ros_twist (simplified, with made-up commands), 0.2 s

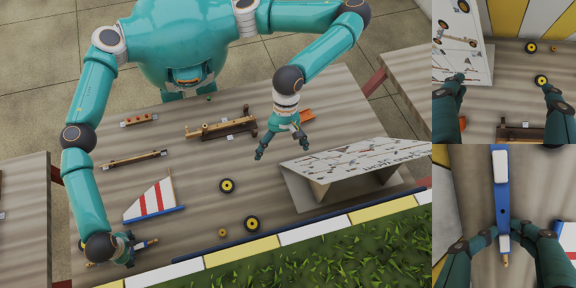R 683 -334 816, 1 0 -100, -100 -7 -1, 16, tips 0 -17 145, 12 16 146, -12 16 146. L 543 200 1006, 42 0 -91, 0 -100 0, 126, tips 0 75 145, 12 -74 147, -12 -74 147. Base. Camera 764 -63 1715, -38 10 -92, 26 96 0

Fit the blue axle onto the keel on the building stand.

right_twist: {linear: {x: 0.000, y: 0.000, z: 0.054}, angular: {x: 0.00, y: 0.00, z: 0.00}}
right_gripper: {position: 0.001}
right_thumb: {thumb_x: 0.000, thumb_y: 0.016, thumb_z: -0.011}
right_index: {index_x: 0.000, index_y: -0.013, index_z: -0.006}
right_middle: {middle_x: 0.000, middle_y: -0.015, middle_z: -0.007}
left_twist: {linear: {x: 0.000, y: 0.000, z: 0.000}, angular: {x: 0.00, y: 0.00, z: 0.00}}
left_gripper: {position: 0.126}
left_thumb: {thumb_x: 0.000, thumb_y: 0.000, thumb_z: 0.000}
left_index: {index_x: 0.000, index_y: 0.000, index_z: 0.000}
left_middle: {middle_x: 0.000, middle_y: 0.000, middle_z: 0.000}
cmd_vel: {linear: {x: 0.000, y: 0.000}, angular: {z: 0.00}}
